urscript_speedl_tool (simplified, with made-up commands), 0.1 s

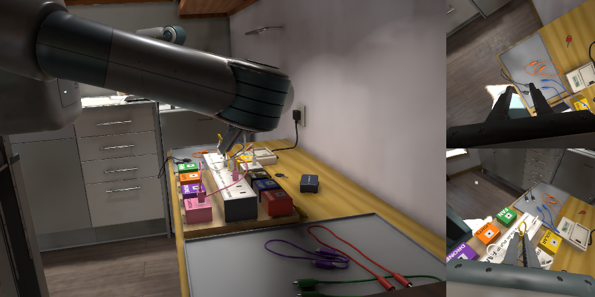R -10 275 1011, -45 72 53, 76 0 65, 11. L -179 187 1342, -1 100 0, 98 1 -18, 46. Base. Camera 400, -2 26 96, 100 6 0

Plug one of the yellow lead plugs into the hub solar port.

right: speedl(in_tool([0.005, -0.002, 0.001, 0.00, 0.00, 0.00]), a=5)
right: rq_move(255)
left: speedl(in_tool([0.000, 0.000, 0.000, 0.00, 0.00, 0.00]), a=5)
left: rq_move(164)
set_base([0.000, 0.000, 0.00])
